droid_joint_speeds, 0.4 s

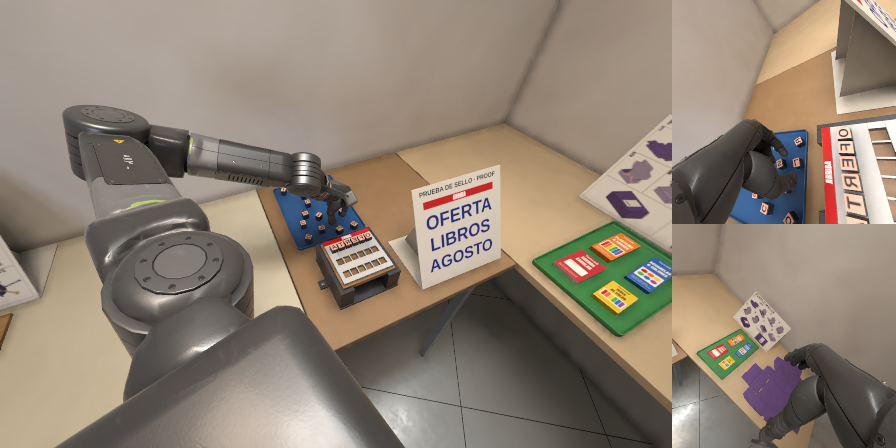R joints 133 21 -83 42 -93 100 -159, 537 -216 647, 0 0 -100, 100 0 0, 96, tips 15 -12 123, 21 106 124, 4 106 125, -13 107 122, -28 104 102. L joints 77 95 -101 117 46 -45 61, 364 473 99, -1 0 -100, -95 -30 1, 14, tips 15 -26 125, 15 -68 125, 7 -43 74, -10 -40 66, -21 -39 58. Torso joints 381. Base. Head 52 47. Camera 39 65 624, 42 54 -73, 79 -61 0

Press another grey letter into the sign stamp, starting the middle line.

[0.00, 0.01, 0.00, 0.01, 0.00, 0.00, 0.00, 0.00, 0.000, 0.000, 0.000, 0.000, 0.000, 0.000, 0.000, 0.000, 0.000, 0.000, 0.000, 0.000, 0.000, 0.000, 0.000, -0.21, -0.20, -0.09, -0.49, 0.40, 0.65, -0.81, 0.86, 0.000, 0.000, 0.000, 0.000, 0.000, 0.000, 0.000, 0.000, 0.000, 0.000, 0.000, 0.000, -0.002, 0.000, 0.003, 0.000, 0.000, 0.000, 0.000, 0.00, 0.00]
